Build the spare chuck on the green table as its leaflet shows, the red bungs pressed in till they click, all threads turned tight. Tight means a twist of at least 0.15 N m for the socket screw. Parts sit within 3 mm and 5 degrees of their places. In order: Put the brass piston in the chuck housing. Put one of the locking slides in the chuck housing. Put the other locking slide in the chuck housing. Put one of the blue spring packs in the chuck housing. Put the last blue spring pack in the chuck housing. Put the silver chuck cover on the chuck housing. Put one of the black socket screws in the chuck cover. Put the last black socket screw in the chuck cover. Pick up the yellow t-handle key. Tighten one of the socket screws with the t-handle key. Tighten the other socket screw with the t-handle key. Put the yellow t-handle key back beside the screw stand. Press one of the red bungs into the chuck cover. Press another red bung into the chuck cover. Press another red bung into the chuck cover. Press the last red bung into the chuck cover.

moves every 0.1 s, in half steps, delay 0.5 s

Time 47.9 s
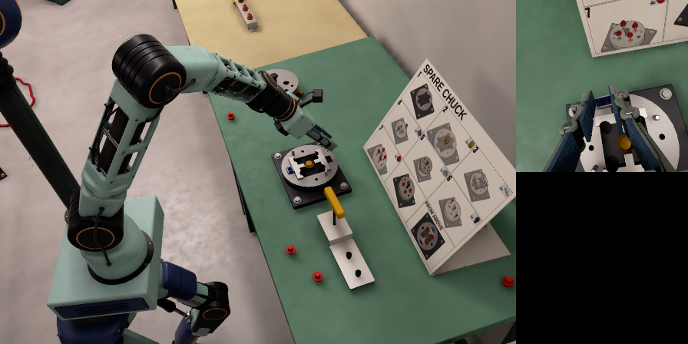C548 R511734474553583518532500405022e437617407

R502504501
R504508499
R504512499
R503500499
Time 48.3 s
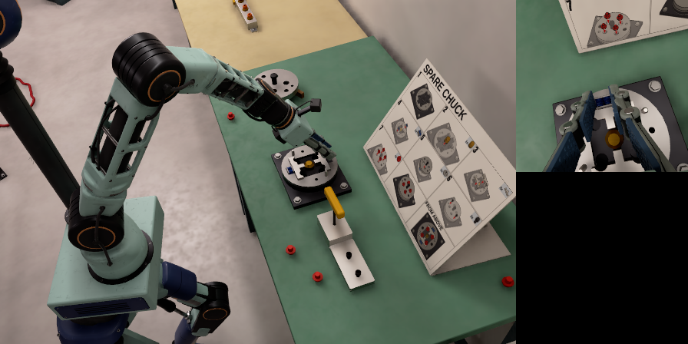C548 R511737471554583516529499404022e437617409

hold
hold
R500500500
hold
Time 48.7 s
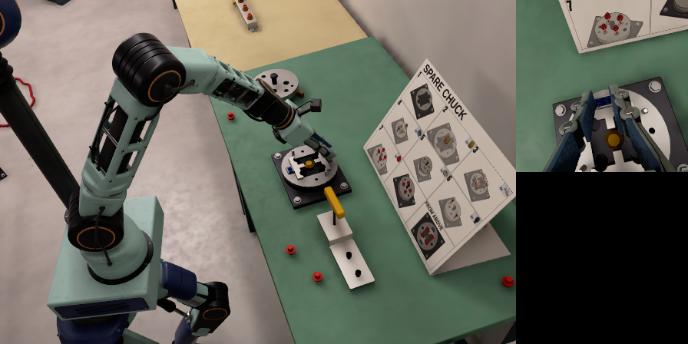C548 R511737471554583516529499404022e438617409

hold
R503498499
hold
hold
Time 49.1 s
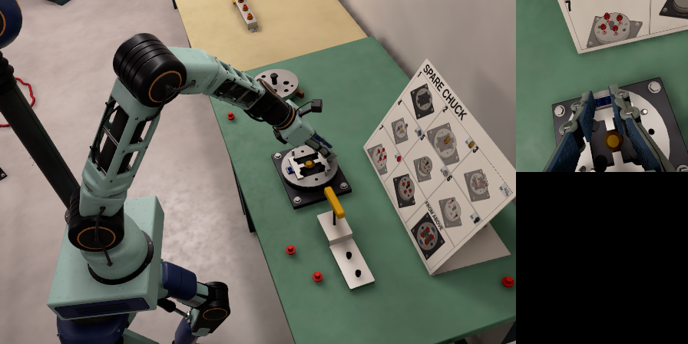C548 R511738471554583516529499404022e438617408

hold
R500502500
R500504500
R500506500
R500506500
R500508500
R498510499
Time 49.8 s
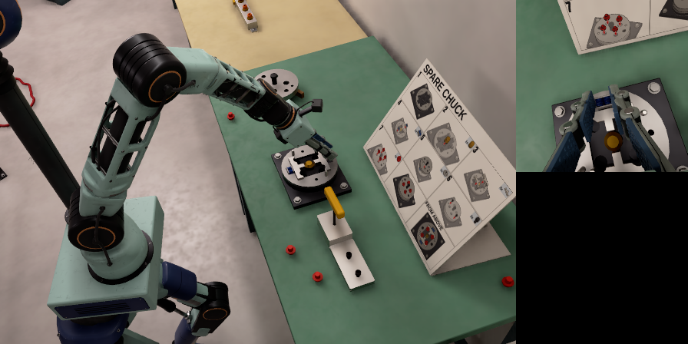C548 R511737470554583516529499404022e438617408

R498510499
R500510500
R500510500
R500508500
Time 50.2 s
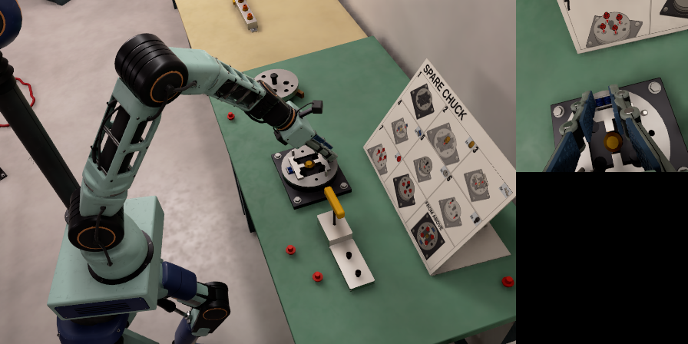C548 R512738470554583516529499404022e438618409

R500506500
hold
R500500500
hold
